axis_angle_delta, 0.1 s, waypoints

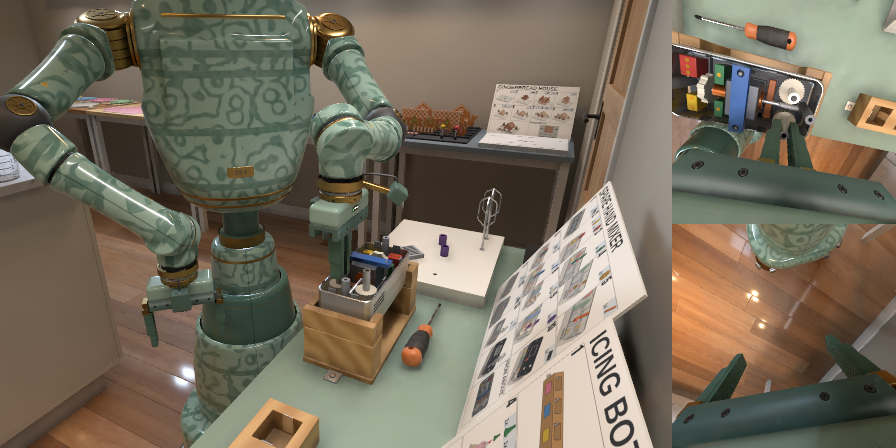R 386 -140 774, 0 0 -100, 0 100 0, 110. L 543 114 956, 0 0 -100, 73 -68 0, 11. Base. Camera 1118 -67 1283, -88 27 -38, 29 96 0

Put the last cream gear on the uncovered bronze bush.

right position: 0.0 0.0 0.0
left position: 0.1 0.0 -0.2; rotation: -0.96 -0.23 0.14 0.2; gripper: 0.0
base: 0.0 0.0 0.0
